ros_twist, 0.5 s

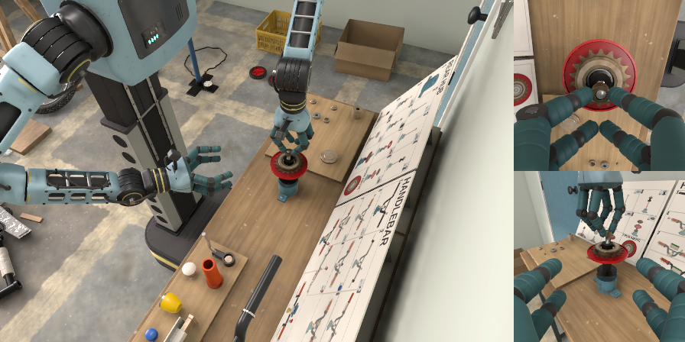R 314 -136 176, 63 75 -17, 77 -64 -1, 70, tips 19 -43 131, 19 43 131, -19 43 131, -19 -43 131. L 441 6 174, 0 -2 -100, -100 -7 0, 12, tips 19 15 131, 19 -13 131, -19 -8 128, -19 8 128. Base. Camera 706 -572 905, -33 51 -80, 88 48 -7

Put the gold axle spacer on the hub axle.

right_twist: {linear: {x: 0.000, y: 0.000, z: 0.000}, angular: {x: 0.00, y: 0.00, z: 0.00}}
right_gripper: {position: 0.070}
right_thumb: {thumb_x: 0.000, thumb_y: 0.000, thumb_z: 0.000}
right_index: {index_x: 0.000, index_y: 0.000, index_z: 0.000}
right_middle: {middle_x: 0.000, middle_y: 0.000, middle_z: 0.000}
right_ring: {ring_x: 0.000, ring_y: 0.000, ring_z: 0.000}
left_twist: {linear: {x: 0.000, y: 0.000, z: -0.025}, angular: {x: 0.00, y: 0.00, z: 0.00}}
left_gripper: {position: 0.000}
left_thumb: {thumb_x: 0.000, thumb_y: 0.000, thumb_z: 0.000}
left_index: {index_x: 0.000, index_y: 0.000, index_z: 0.000}
left_middle: {middle_x: 0.000, middle_y: 0.000, middle_z: 0.000}
left_ring: {ring_x: 0.000, ring_y: 0.000, ring_z: 0.000}
cmd_vel: {linear: {x: 0.000, y: 0.000}, angular: {z: 0.000}}
